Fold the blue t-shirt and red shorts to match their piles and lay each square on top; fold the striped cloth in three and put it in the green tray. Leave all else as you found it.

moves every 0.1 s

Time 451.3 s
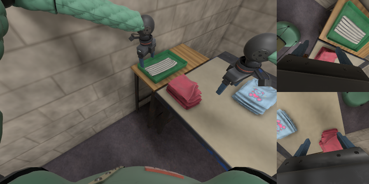C553 R602610338508599506410510457090e693547253 L514618398511599508563487577090e394519355 E500552

done
